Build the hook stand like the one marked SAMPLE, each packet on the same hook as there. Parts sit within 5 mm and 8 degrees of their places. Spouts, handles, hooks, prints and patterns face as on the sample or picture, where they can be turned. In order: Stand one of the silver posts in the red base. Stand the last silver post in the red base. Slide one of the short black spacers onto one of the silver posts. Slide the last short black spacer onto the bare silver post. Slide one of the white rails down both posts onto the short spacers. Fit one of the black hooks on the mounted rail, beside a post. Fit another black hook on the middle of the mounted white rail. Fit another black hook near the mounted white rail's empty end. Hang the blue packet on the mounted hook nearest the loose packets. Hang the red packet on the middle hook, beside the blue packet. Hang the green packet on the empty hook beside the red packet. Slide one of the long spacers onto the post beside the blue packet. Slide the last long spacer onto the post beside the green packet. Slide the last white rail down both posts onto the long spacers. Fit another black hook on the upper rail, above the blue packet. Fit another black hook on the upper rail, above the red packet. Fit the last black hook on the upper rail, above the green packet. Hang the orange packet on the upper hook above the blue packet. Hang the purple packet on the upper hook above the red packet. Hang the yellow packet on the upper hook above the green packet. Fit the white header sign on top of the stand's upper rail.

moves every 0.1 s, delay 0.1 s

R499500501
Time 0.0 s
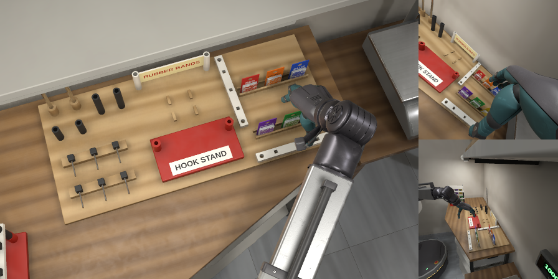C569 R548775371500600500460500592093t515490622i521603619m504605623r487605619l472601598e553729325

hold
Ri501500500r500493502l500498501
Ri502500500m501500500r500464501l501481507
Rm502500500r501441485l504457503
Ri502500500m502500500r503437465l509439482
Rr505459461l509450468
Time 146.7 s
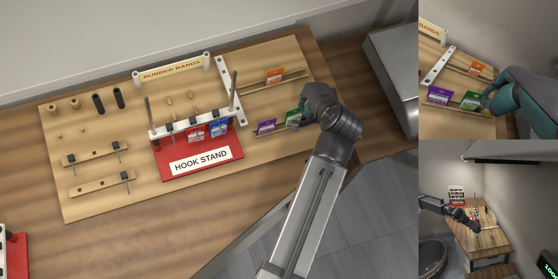C569 R558804392490599507498493600000t517546620i522558622m506538587r491531578l482532570e558758338

R484470469
R474475464
R466482465499500500500
R460489467
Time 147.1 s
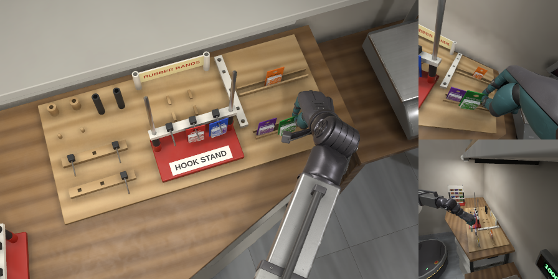C569 R550792378490599507499493600000t517546620i522559622m506538587r491531578l482532570e551747326

R458493469
R455496472499500500500
R453499474499501500500
R452501477
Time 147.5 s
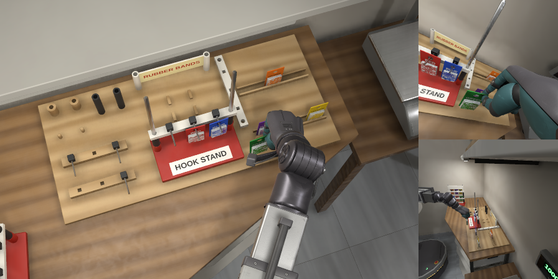C569 R531789364490599506500494600000t517546619i522559622m506538587r491531578l482532570e535744311

R451503480499501501500
R450504484
R449505488
R448507494499501501500
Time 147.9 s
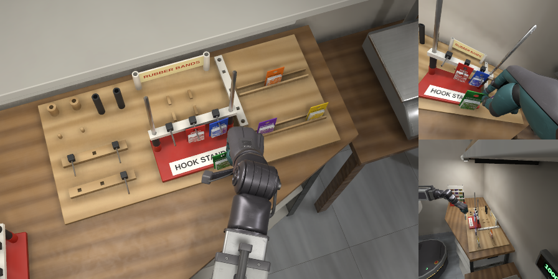C569 R510790356490599506501494600000t517546619i522559622m506538587r491531578l482532570e517745301

R450509500
R458509509500501501500
R468508516500501501500
R481506518
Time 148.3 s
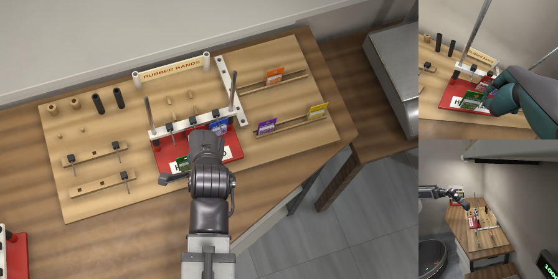C569 R490794357489599506503495600000t517546619i522559622m506538587r491531578l482532570e500748300

R491504515
R497502509
hold
hold
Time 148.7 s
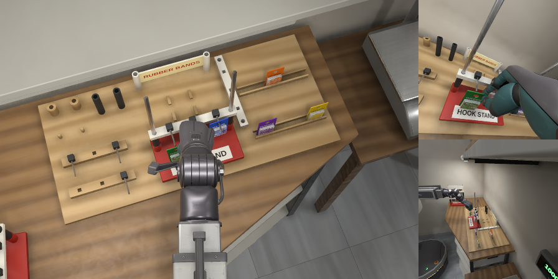C569 R486795362489599505503495600000t517546619i522559622m506538587r491531578l482532570e495749306

hold
R500501503500499502500
R500502505501498504500
R499502508501498504500
R498502511501499504500
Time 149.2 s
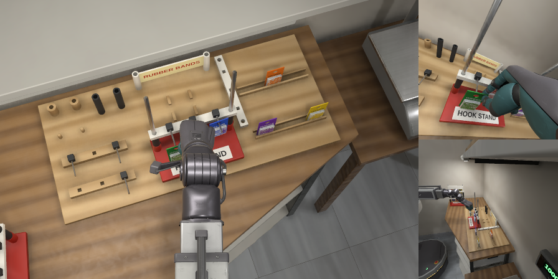C569 R486796363486599506502494600000t517546619i522559622m506538587r491531578l482532570e497750307

R496503513
R495503514
R496502513
R497502511
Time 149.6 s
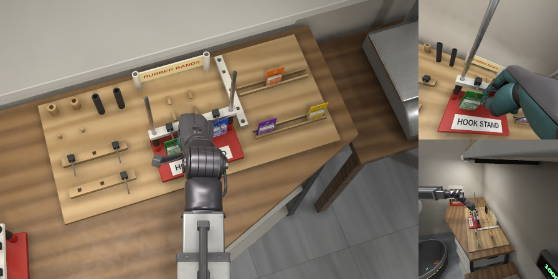C569 R484797368482598506501494600000t517546619i522559622m506538587r491531578l482532570e497751312

R498502506
hold
hold
R500500501t498491502i500502500
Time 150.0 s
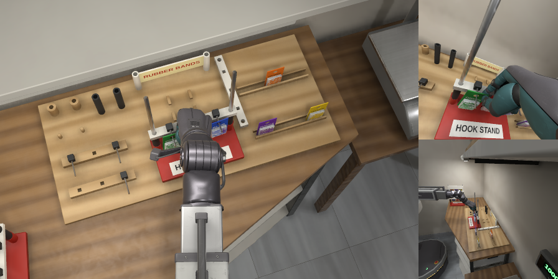C569 R483797371482598507501494600000t517546619i522559622m506538587r491531578l482532570e496752314

Rt498492501
Rt498491502
R500500500500499500500t498492501i499502500
Rt498493501i499502500
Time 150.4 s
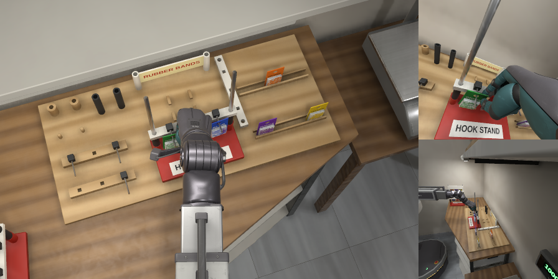C569 R483797371482598507501493600000t516539621i522560622m506537586r491531578l482532570e496752314

Ri500502500
Rt499498500i500502500
Ri500502500
Ri500501500
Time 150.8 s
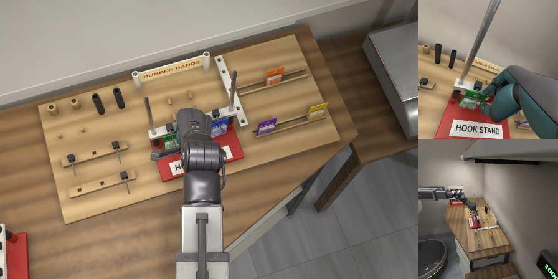C569 R483797370482598507500493600002t514532622i521562623m506537586r491531578l482532570e496752314

Ri500499500
Ri500498500
hold
R500499501t501494500i496504500
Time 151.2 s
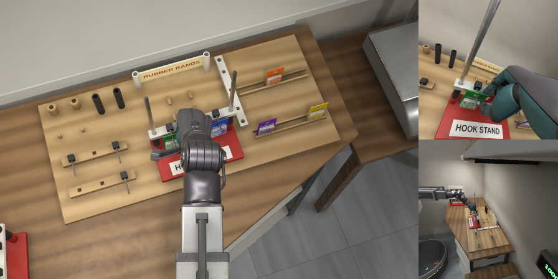C569 R483797370482598507500493600002t514533622i521562623m506537586r491531578l482532570e496752314

R500491501t501493501i496508501
R499483500500501500500t501493500
R498479497501504502500i497505500
R494478492501507505500
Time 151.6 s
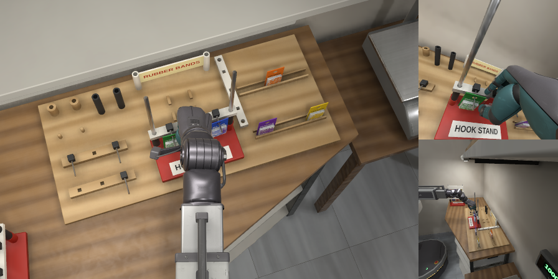C569 R483793370482598507501493600011t515527622i517568623m506537586r491531578l482532570e496748314

R484476483501510508500
R473475476502512509500
R464478476502512509500
R457482482502511509500
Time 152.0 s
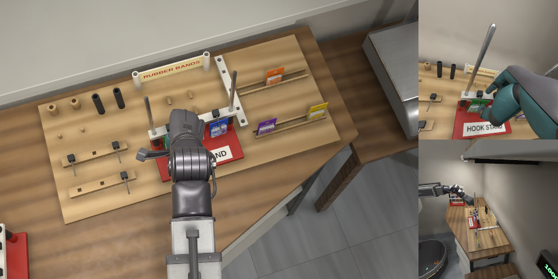C569 R476783363473596512516492598013t515525622i515570623m506537586r491531578l482532570e491742305

R453488491502511509500
R451496500502512509500
R452505511502512508500
R457514521502511508500
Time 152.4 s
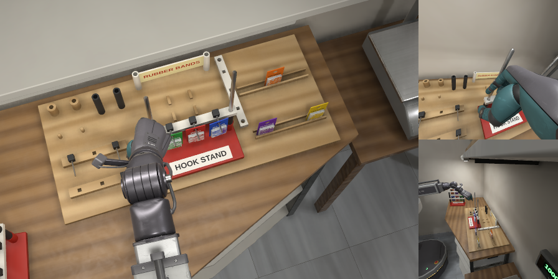C569 R456777359464591521534492594013t515525622i515570623m506537586r491531578l482532570e474739297

R467522530502511508500
R477528536502511508500
R486532538502511507500
R495535539502511507500
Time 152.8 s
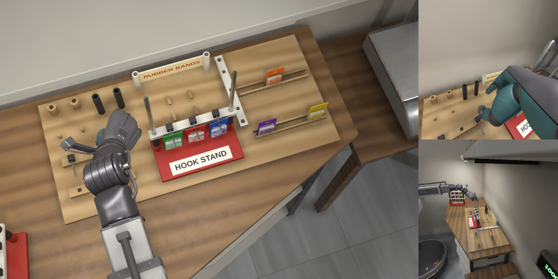C569 R440785371458586530550494586014t515525622i515570623m506537586r491531578l482532570e459748307

R503536539502511507500
R509536537502511506500
R513536535502510505500
R515535532502509505500
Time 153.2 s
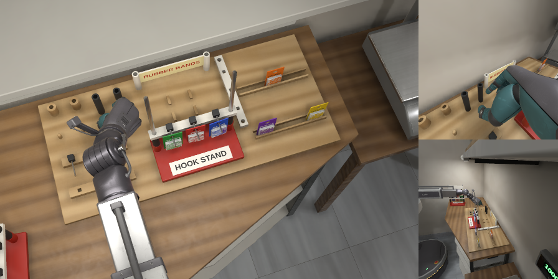C569 R439801387456580539564498577014t515525622i515570623m506537586r491531578l482532570e455762321

R514531526502508504500
R510525520501506503500
R501521516
R494519513
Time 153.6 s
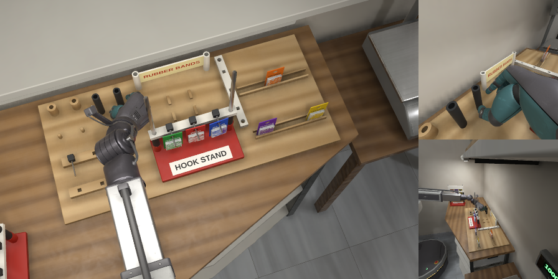C569 R444814399455577546572500569014t515525622i515570623m506537586r491531578l482532570e457775331

R491516510
R493513508
R497507505
hold
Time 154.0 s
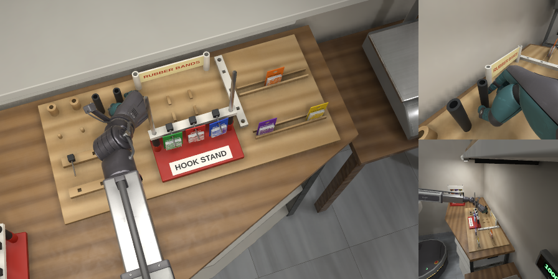C569 R441821404455576547573500569014t515525622i515570623m506537586r491531578l482532570e453781336

hold
R500500500
hold
Rt500503500i500494499
R501499500t500505500i500492499
R501499500501500499500i500494499
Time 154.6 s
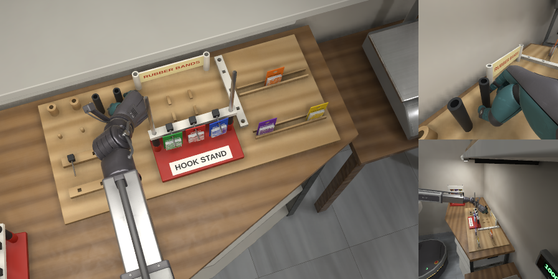C569 R441822404455576547573500569013t515525622i515569623m506537586r491531578l482532570e453781336

R501500500t500504500i500499500
R500500500500500500500t500503500i500500501
Rt500503500
Rt500504501i500498500
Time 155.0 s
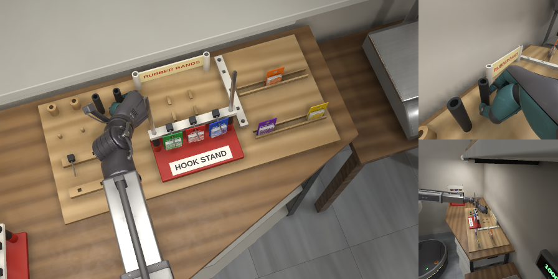C569 R441821404456576547573499569005t515530622i515564622m506537586r491531578l482532570e453781336

Rt500502500
Rt501507498i501492499m500499498r500499498l501500499
Rt501512495i502487497m500498496r500499496l501499496
Rt501514494i502485496m500498496l502499496
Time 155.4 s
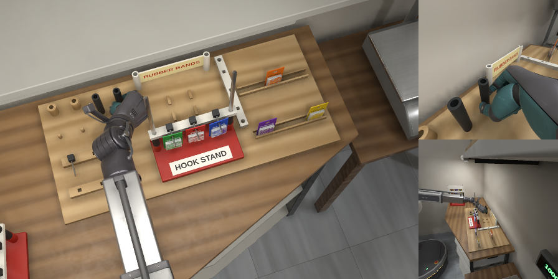C569 R441821404456576547573500569002t515533622i516563622m506536586r491531578l482532570e453781336

Rt501515495m500498496r500499496l502499496
Rt502513496i502487497m500498496r500499496l502500496
Rm501499496r500499496l501499496
Rt502512496m501499496r500499496l501499496
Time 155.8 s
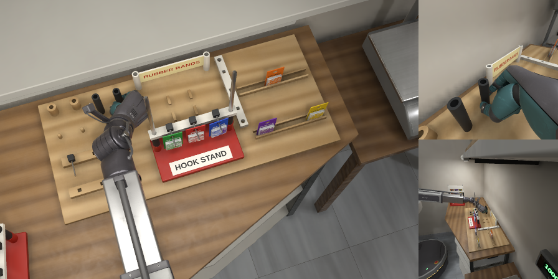C569 R441821404456576547573500569000t514534621i516561622m506534581r492530574l483531565e453781336

Rt501510497i501491498m500499496r500499496l500499496
Rt501508498i501494499m500499496r500499496
R501496500t501505499i500497500m500499496r500499496l500501499
R501488500t501504499i500499500m500500499r500501498l500501502
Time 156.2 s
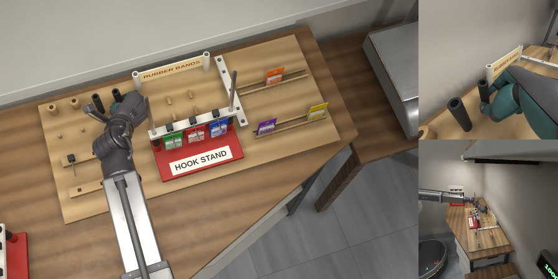C569 R441821404456576547573500569000t515533622i516561622m507533576r492529569l483530559e453781336

R500480501m500501503r500501500l500501504
R499474502t501503499i500499500m500502505r500501503l500501505
R500468503500500499500m500502505r500501503l500501505
R500458504500501498500t501506498i500496499
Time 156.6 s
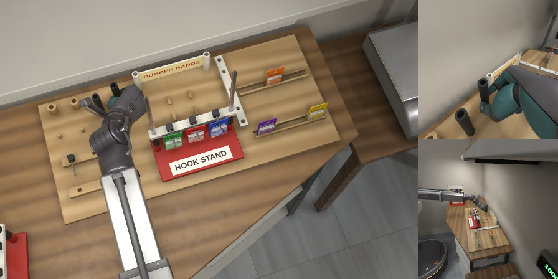C569 R441812404456577547573499569000t515533622i516562622m507534578r492530571l483531562e453774336

R502451504501501498500t501508498i501494499m499500500r500500499l500500501
R505449503501501498500t501509497i501491498m500499497r500499496l501500498
R509449502501501498500t502513496i502487497m500499496l501500497
R513449500501501498500t501514495i502485496m501499496r500499496l501500496
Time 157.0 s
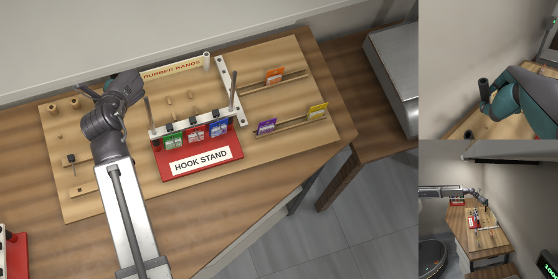C569 R442790405459578548574496568000t515534622i516562622m506534578r492530571l483531563e453757336

R517449498500501497500t502512496i502488497m500499496r500499496l501500496
R519451496500501498500t501509497i501492498m500499496r500499496
R522453495501501498500t501507498i501494499m500499496r500500496
R525454493501501498500t501505498i501495499m500500499r499501498l500500501
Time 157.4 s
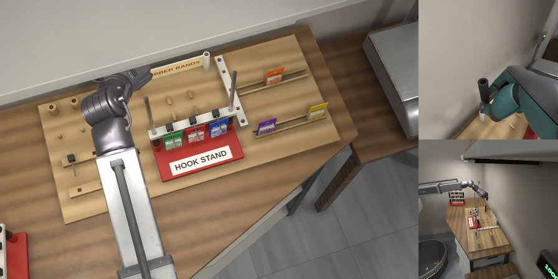C569 R450768404463579549574494567000t515534622i516562622m507533573r492528567l484531558e457739335

R529456492t501508497i501492498m500500501l500500502
R531459490500501499500m500500501r499501498
R534462489t501507498i501493499r500500498
R536464488501500499500t501510497i501491498
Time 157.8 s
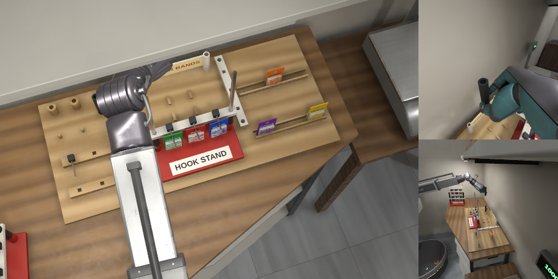C569 R463749400465579550575492565000t515534622i516562622m507533573r492529566l483531559e466722331

R539467487t502515495i502486496m500500499l501500500
R541470486t502514495m500500498r500500497
R543474485t502511496i502489497m500500497l501500499
R545477484499500501500i502489497
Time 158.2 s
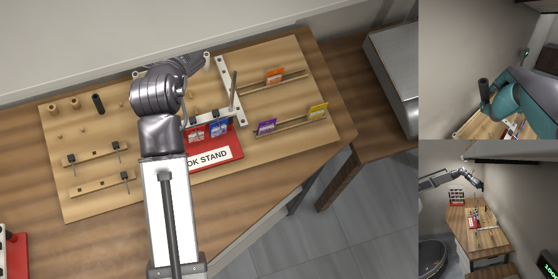C569 R481735393465579551575491566000t515534622i516561622m507533572r492529565l483531558e481710325

R546482484t502514495i502486496
R548487483499499502500t501515495i502485496
R550496483499499503500
R549504485500499504500
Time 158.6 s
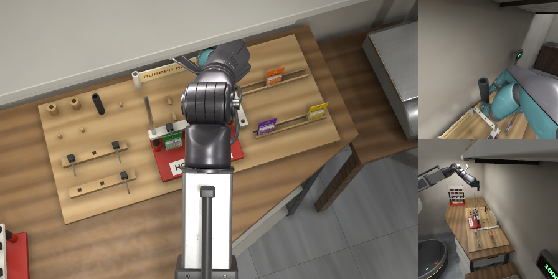C569 R502728386463579549574494566000t515534622i516562622m507533570r492529564l483531557e499703318

R542514490499498504500t502514495
R529523496499498504500t502511496i502488497
R515525501499499503500t501508497i501491498
R503521504t501506498i501493499
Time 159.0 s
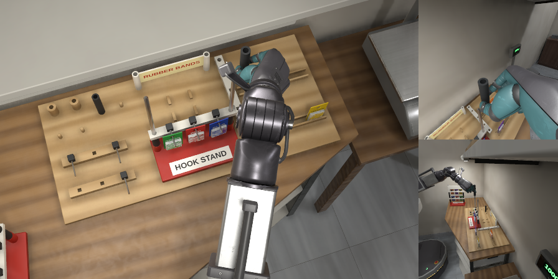C569 R518735382456577547573499568000t515534622i516562622m507533570r492529564l483531557e516708314

R498513505t501505498i501494499m500500502r499501500l501500502
Rt501505499i500497500m500500504r499501502l501500504
Rt501504499i500498500m500501506r499501504l500500505
Rt501503499m500501507r500500504l500500506
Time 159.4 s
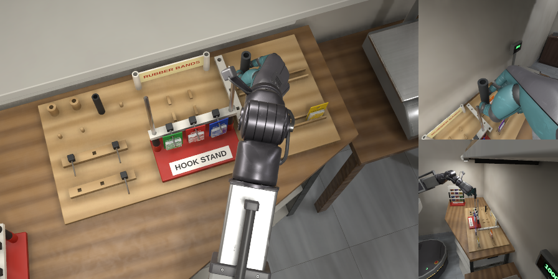C569 R518739383456577547573500568000t515533622i516561622m507532573r492530566l483531559e518713315

Ri500498500m500501506r500500504l500500505
R498500501t501505498i501497499l501500504
R497500503t501507498i501495499m500500501r499500500l501500502
R496501505t500510497i501491498m500500498r500500497l501500499
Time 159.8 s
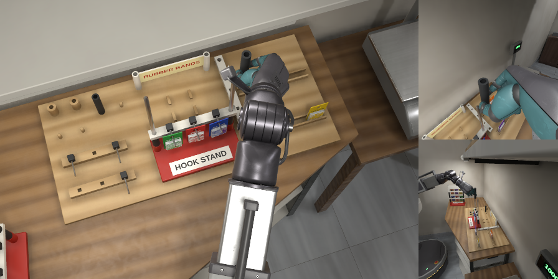C569 R517739383456577547573500568000t516533622i516563622m507534579r492530572l483531564e517713315

R496501505t501513496i502486497m500499496r500499496l501500497
R496500505t501514495i502484496m500499496r500499496l501500497
R495500505499500501500t502514495m500499496r500499496l501500497
R495500505t502512496i502489497m500499496r500499496l501500497
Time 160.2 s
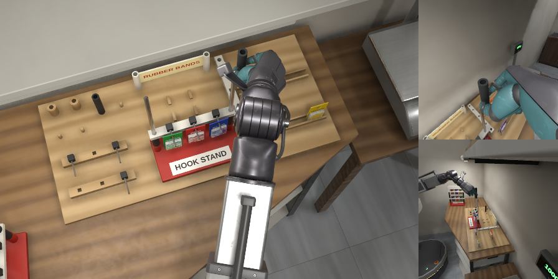C569 R516739385456577547573500568000t515533622i516560622m507533576r492529569l483531561e516713317

R496500505t501509497i501493498m500500496r500500496
R496501505t501507498i501496499
R496501505t501506498i500496499m500501501l501501501
R497502504t501510497i501491498r499501500l501501503
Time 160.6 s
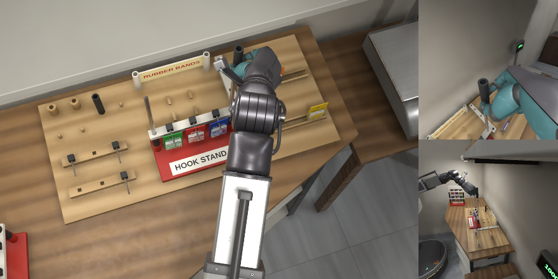C569 R514740387456577546573501568000t515533622i516562622m507533572r492529565l483530558e515712319

R498504502t502515494i502485496m500500501r499501499l501500502
R499506501m500500499r499501498l501500500
R499506501m500500498r500500497
R499506501m500500497r500500497l500500499
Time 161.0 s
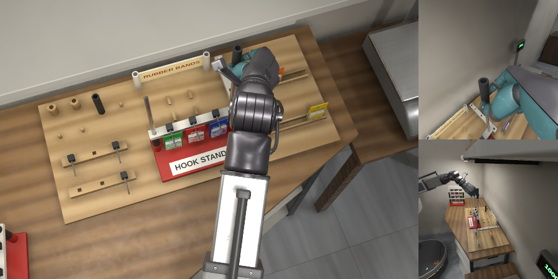C569 R513742387456577546573501568000t515534622i516562622m507533573r492529566l483531559e514714320

R500506501t501513495i502486496l500500499
R500505501
R500505501
R499504501
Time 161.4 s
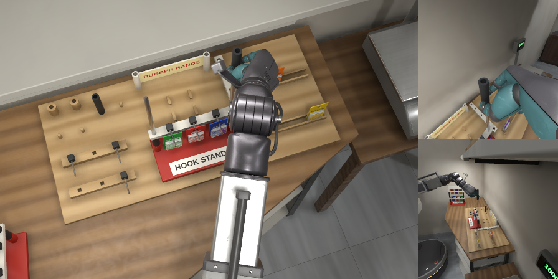C569 R513744387456577546573501568000t515534621i516561622m507533570r492529564l482531557e514716319

Rt502514495i502485496r500500498l501500500
hold
hold
hold
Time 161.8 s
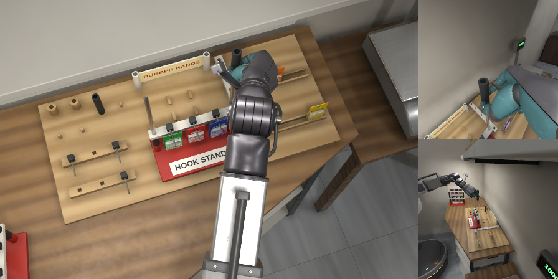C569 R513745388456577546573501568000t515534622i516561622m507533570r492529564l483531557e514716320

R500510501t501509497i501491498
R500520501t501506498i501494499r499500500l501500501
R500528501t501505499i500496499m500500503r499500501l501500503
R500533500t501504499i500497499m500500505r499500503l501500505
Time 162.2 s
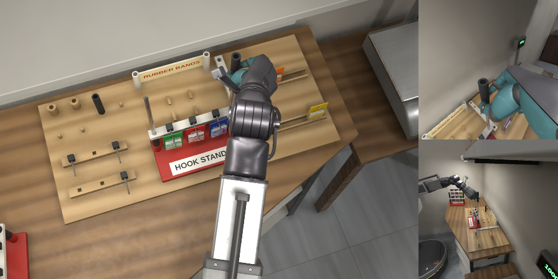C569 R513750388456577546573501568000t515533622i516561622m507533570r492529564l483531557e514720319

R500535501t501504499i500498499m500501507r500501504l501500506
R499536501t501504499m500501506r500501504l501501506
R499535501499499500500m500501505r500501504l500501505
R500535500t501506498i501496499
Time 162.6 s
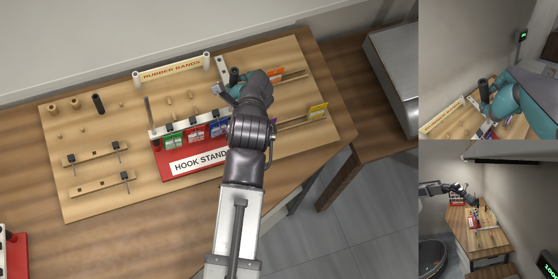C569 R513766388455577546573501569000t515533622i516562622m507534577r492530570l483531562e514733319

R500535500t501507498i501495499m500500501r500500499l501500501
R500535501500501500500t501508498i501494499m500500498r500499497l501500499
R500534501t501511496i501489497m500499497r500499496l501500498
R500532501t501514495i502484496m500499496r500499496l501500497
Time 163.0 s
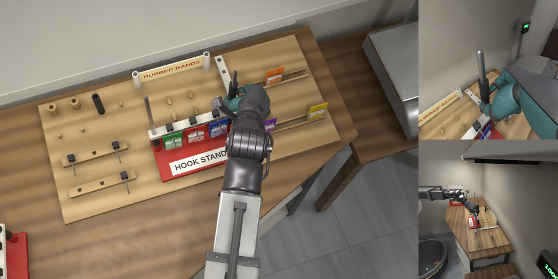C569 R513781388455577546573501569000t516534622i516563622m507534578r492530571l483531563e514745319

R500524500m500499496r500499496l501500497
R500516500m500499496r500499496l501500497
R500508501t502512496i502489497m500499496r500500496l501500497
R499503501t501510497i501493498m500500496
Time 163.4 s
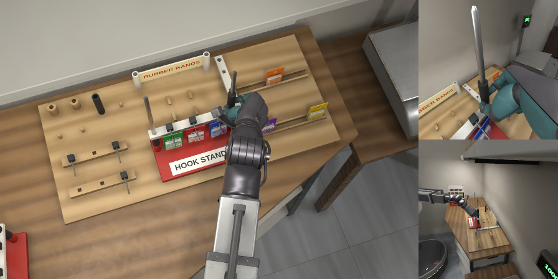C569 R513791388455577546573501569000t515533622i516560622m507532574r492529567l483531559e514754319

Rt501507498i501495499m500500498
Rt501506498i501496499m500501501l500500502
Ri501495499m500500502r499500500
Rt500502499i500498499m500500501r499500500l500500501
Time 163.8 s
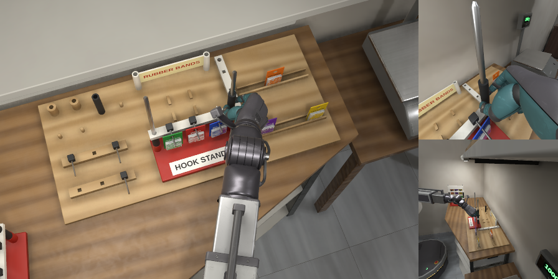C569 R513791388455577546573501569000t515534622i516562622m507533572r493529565l483531558e514755319

Rt500499500i500499500m500500499r500500499l500500499
Ri499500500r500500499l501500499
Rt500499500
Rt500499500i500501500
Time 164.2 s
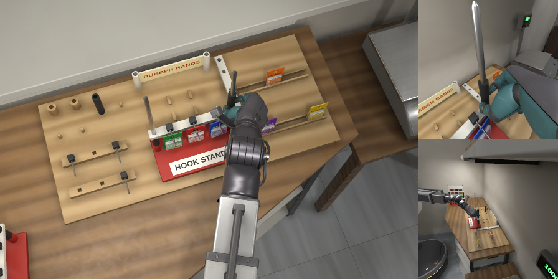C569 R513791388455577546573501569001t515532622i516563622m507533572r492529565l483531557e514755319

Rt500497500i500503500
Rt500496500i500504500
Rt500495500i500504500m500500503r500500503l500500502
Rt500495500i500504500m500500506r499501505l500500506
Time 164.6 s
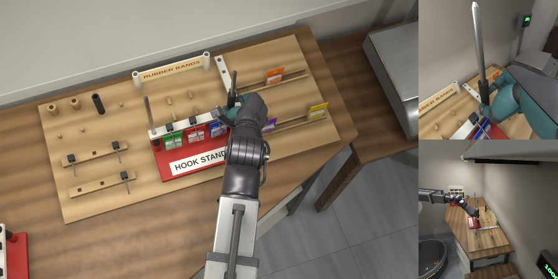C569 R513791388455577546573501569005t515529622i516566623m507533571r492529565l483531557e514755319

Rm500500508r499501505l500500505
Rm499502509l500501508
Ri499501500r500501503
Rm499503505r500501503
